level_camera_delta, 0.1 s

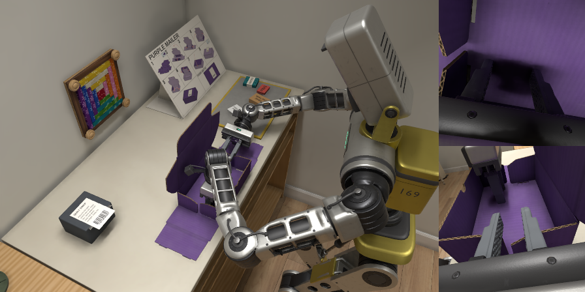R 21 940 932, -44 25 -86, -90 -9 43, 26. L -27 994 772, -7 100 3, 44 0 90, 50. Base. Camera 1010, 0 69 72, 100 0 0

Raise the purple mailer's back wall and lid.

R501519499500499498509 L501465498500499500501 B500500500
